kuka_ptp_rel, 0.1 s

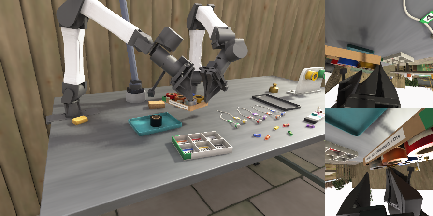R joints 52 7 114 5 88 -3, 341 68 111, 46 66 -59, -82 57 -2, 55. L joints 15 -1 119 39 51 -57, 356 142 88, 14 -69 -71, 98 18 1, 1. Camera 894 -368 335, -80 47 -37, 50 87 2

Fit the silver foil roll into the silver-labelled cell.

R: PTP_REL {A1 0.00, A2 0.55, A3 0.00, A4 -0.03, A5 0.01, A6 0.00}
L: GRIP(0.0)
